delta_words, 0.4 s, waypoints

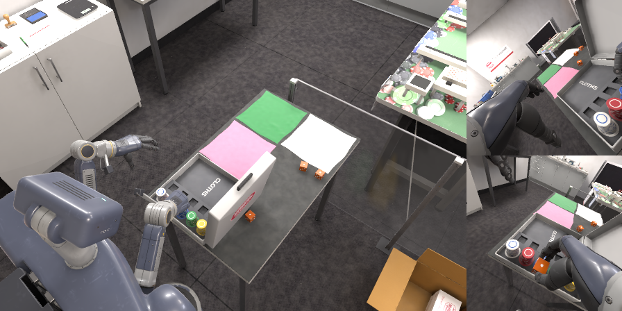R -248 1162 641, -27 95 16, 57 2 82, 25, tips 15 25 124, 24 66 126, 6 65 125, -10 42 56, -22 42 51. L -357 1082 811, 29 94 19, -78 34 -52, 96, tips 15 12 123, 21 -106 124, 4 -106 125, -13 -107 122, -28 -104 102. Base. Camera 1284, -2 80 60, 100 2 0

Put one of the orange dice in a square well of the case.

R right 15 down 13 away 86 tipaway 2 ccw 1 tipleft 2 close 15t501515497i499492498m500494498r500500500l501499501 L right 0 B500500500
